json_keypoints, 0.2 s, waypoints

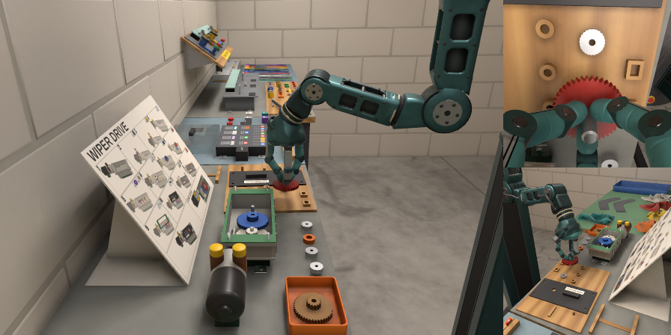R 395 28 925, -1 0 -100, -100 7 1, 7, tips 0 -9 152, 10 6 153, -12 7 152. Base. Camera 124 873 1329, 36 -85 -39, -92 -39 -2
{"arm": {"points": [396.1, 27.9, 1045.4, 408.6, 26.6, 925.3, 382.2, 28.6, 925.5], "thumb": [0.0, -9.2, 152.3], "index": [10.3, 5.9, 152.7], "middle": [-11.8, 6.8, 152.0]}, "base": [0.0, 0.0, 0.000]}

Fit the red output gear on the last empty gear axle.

{"arm": {"points": [398.5, 44.9, 1096.4, 407.6, 43.8, 976.3, 387.6, 45.3, 976.4], "thumb": [0.0, 0.3, 147.5], "index": [-3.7, -2.1, 144.7], "middle": [0.2, -0.2, 145.0]}}
